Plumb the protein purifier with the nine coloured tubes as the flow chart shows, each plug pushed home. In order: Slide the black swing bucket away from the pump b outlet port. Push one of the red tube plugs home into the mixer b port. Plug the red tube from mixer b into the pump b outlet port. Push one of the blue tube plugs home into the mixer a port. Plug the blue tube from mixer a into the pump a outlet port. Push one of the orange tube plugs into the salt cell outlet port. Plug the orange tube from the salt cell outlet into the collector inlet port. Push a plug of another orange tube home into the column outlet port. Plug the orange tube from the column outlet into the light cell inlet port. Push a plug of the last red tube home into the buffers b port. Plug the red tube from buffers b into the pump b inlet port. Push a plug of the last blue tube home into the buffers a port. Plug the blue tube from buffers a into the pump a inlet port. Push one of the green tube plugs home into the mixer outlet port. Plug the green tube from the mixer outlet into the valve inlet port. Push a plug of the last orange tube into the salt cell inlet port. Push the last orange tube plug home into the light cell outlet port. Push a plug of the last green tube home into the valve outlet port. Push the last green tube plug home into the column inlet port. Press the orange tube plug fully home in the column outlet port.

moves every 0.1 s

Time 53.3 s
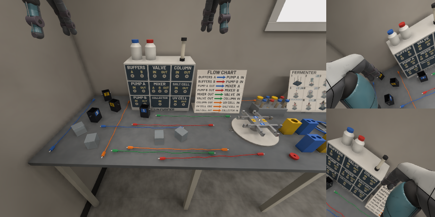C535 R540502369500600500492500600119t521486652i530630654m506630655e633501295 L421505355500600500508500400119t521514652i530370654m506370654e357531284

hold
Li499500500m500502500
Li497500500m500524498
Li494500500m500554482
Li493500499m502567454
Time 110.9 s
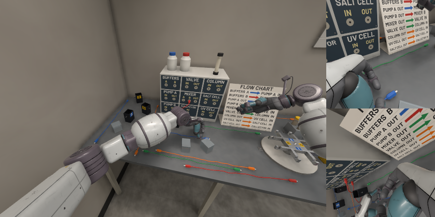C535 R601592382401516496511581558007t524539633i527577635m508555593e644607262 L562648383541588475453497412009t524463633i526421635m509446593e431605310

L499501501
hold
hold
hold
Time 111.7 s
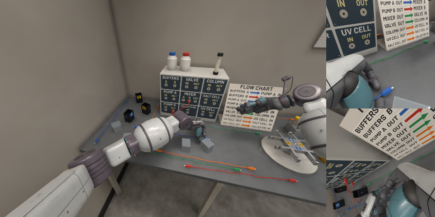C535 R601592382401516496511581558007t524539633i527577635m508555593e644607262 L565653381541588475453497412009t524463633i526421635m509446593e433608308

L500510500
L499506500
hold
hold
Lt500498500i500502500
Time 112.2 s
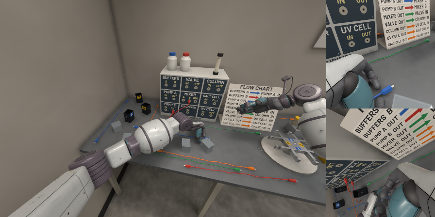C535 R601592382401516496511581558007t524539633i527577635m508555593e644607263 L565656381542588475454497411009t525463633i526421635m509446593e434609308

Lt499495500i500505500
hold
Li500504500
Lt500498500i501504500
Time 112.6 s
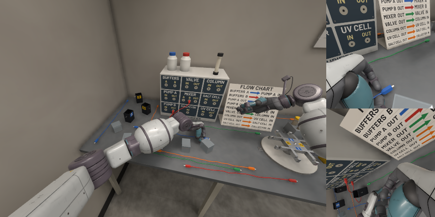C535 R601592382401516496511581558007t524539633i527577635m508555593e644607263 L565656381542588475454497411003t525459633i527425635m509446593e434609308

Lt500498500i501504500
Lt499497500i500504500
Lt499497501i500504501
Lt499497501i500504501
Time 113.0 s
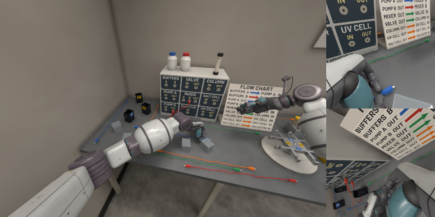C535 R601592382401516496511581558007t524539633i527577635m508555593e644607263 L565656381542588475454497411000t525456633i527430635m509446593e434609308

Lt499497500i500504500
Lt500496500i501505499
Li501505499
Lt500497499i501503498m500500499
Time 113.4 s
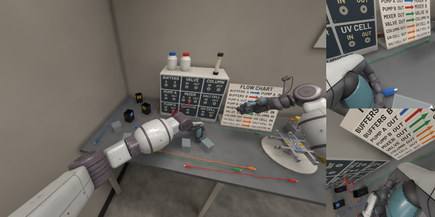C535 R601592382401516496511581558007t524539633i527577635m508555593e644607263 L565656381541588475454497411000t525454633i528434636m509446593e434609308

Lt501488494i502512493m500500497
Lt502479488i504520486m500501496
Lt503477486i504522484m500501496
Lt502477487i502521485m500500496
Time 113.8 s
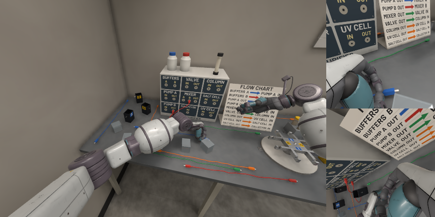C535 R601592382401516496511581558007t524539633i527577635m508555593e644607262 L565656381541588475454497411000t525452632i529437634m509446589e434610307

L500498500m500500496
L500493500m500500496e497495503
L500486500t503480488i504519487m500500496e496492505
L500480500t502483491i503516490m500500496
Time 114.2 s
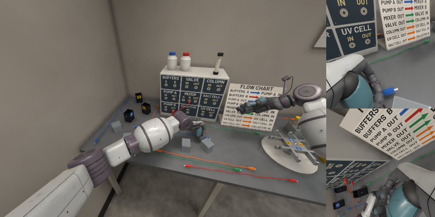C535 R601592382401516496511581558007t524539633i527577635m508555593e644607262 L565653381541588475454497411000t525452633i528437635m509446584e433608308

L500475500t501487493i502512492m500500496
L500475500t501490495i502510494m500500496
L500484500t500492496i501507496m500499498
Lt500494497i500505497m500499500
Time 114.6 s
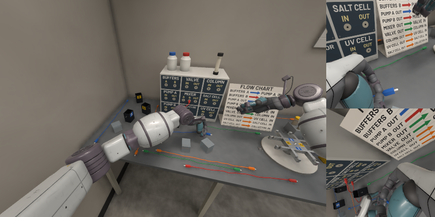C535 R601592382401516496511581558007t524539633i527577635m508555593e644607262 L565643381541588475454497411000t524453634i528436635m509446580e432604310

Lt500496498i501504498m500499503
L500500500t500495497m500500504
Lt501494497i501506497
L499498500t501493497m500500502
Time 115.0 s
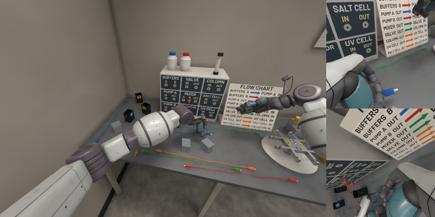C535 R601592382401516496511581558007t524539633i527577635m508555593e644607262 L565643381541588475454497411000t524453634i528436636m509445583e432604310

L499487500498498499500t501493496i501507496
L498474500496494498500t501492496
L496471500494490498500m500500499e495492503
L494476500492486497500t501491495i502508495e495495502
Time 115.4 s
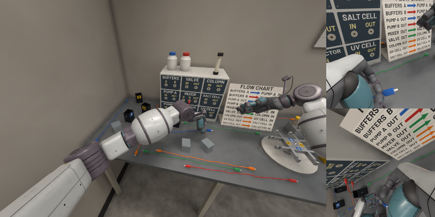C535 R601592382401516496511581558007t524539633i527577635m508555593e644607262 L564636381545586474459494409000t524453634i528436635m509445584e431602311

L494479501490484496500t501490495
L493480501490484496500i502509495
L492480501490485497500t501489494i501510494
L491480501490485497500
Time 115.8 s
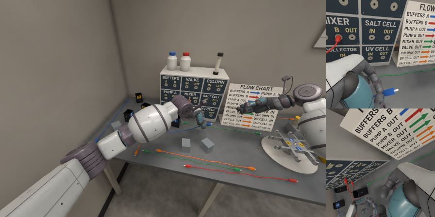C535 R601592382401516496511581558007t524539633i527577635m508555593e644607262 L561626382556579474483481403000t525453634i529436635m509445583e429603311

L491480501490484497500t501488494
L489481503490484496500i502511494m500500499
L488483504490484496500t502487493i503511493
L486484506490484497500i502512493e496497501
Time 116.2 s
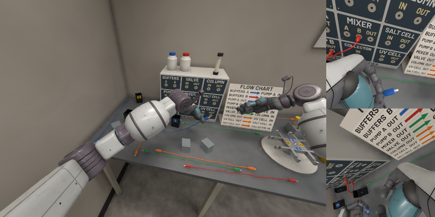C535 R601592382401516496511581558007t524539633i527577635m508555593e644607262 L557617383567571478505467406000t525453634i529436636m509445583e428603310

L485485507490484497500t501486492i501512492m500499498e496496502
L484486508491485497500t502487493i503511493
L484489508490485497500t502486492i503513492m500499497
L484489509490484496500
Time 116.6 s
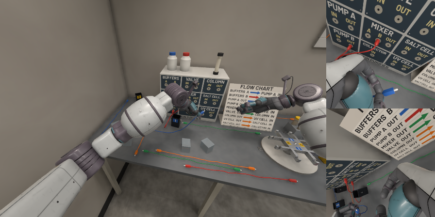C535 R601592382401516496511581558007t524539633i527577635m508555593e644607262 L551611386574565485524453415000t524452634i528436635m509444580e426602310

L483491510490484496500t502485491i503514491
L483492511490484497500t502484491
L483493512490484497500t502487493i503512493m500500499
L484495513491484497500t502486492i503513492
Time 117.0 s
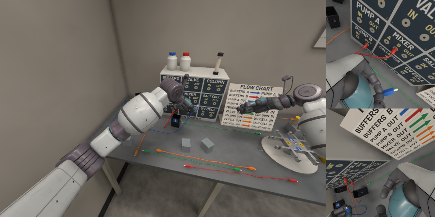C535 R601592382401516496511581558007t524539633i527577635m508555593e644607262 L544607391580560493538441429000t524452634i528436635m509444579e426603310

L485497515491484497500t502484491i503515491e502497502
L487498517490484497500t502486492i503513492e504496503
L490499518490484496500t502484491i503515490e508497503
L492503519490484496500t503481489i504517488
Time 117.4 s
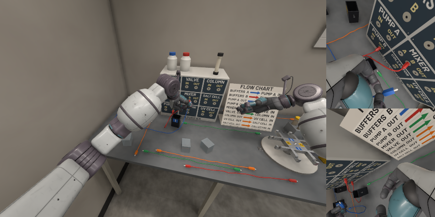C535 R601592382401516496511581558007t524539633i527577635m508555593e644607262 L538606399584555506550428452000t524452634i528436636m509444578e428602311

L495505519490484497500t503480488i504518487
L497506520490484497500t503479488i504519487m500500501
L499507520491484497500t503479487i504519486
L499509519491484497500m500500502
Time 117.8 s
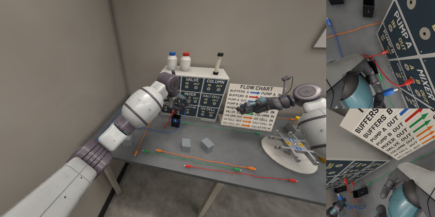C535 R601592382401516496511581558007t524539633i527577635m508555593e644607262 L536608407584552517555421473000t524452634i528436636m509444579e435601313

L499510519491484497500t503478487i504520486
L500511518491484496500t503478486i504520485
L502513517492487497500t503477486i504521485
L503515515494491498500t504477485i505521484
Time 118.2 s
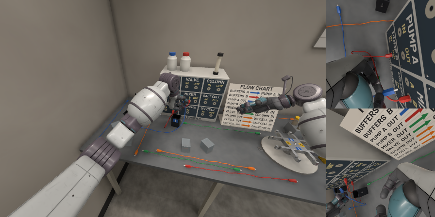C535 R601592382401516496511581558007t524539633i527577635m508555593e644607262 L536614416581551529553416498000t524452634i528436636m509444580e443600314

L502513512497494499500t504476485i505522484m500500499e507496502
L501511509
L500506505t504477486i505521485
Lt503481488i504518487m500500498
